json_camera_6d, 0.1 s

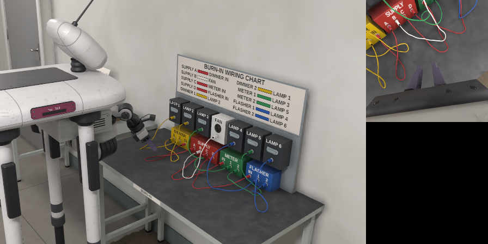R -138 118 1910, 52 73 44, 28 34 -90, 25. Camera 922, 4 -93 -35
{"arm": {"position": [-0.138, 0.118, 1.910], "rotation": [0.804, -0.594, 0.023, 0.279, 0.343, -0.897], "gripper": 0.025}}

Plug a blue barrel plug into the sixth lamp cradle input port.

{"done": true}
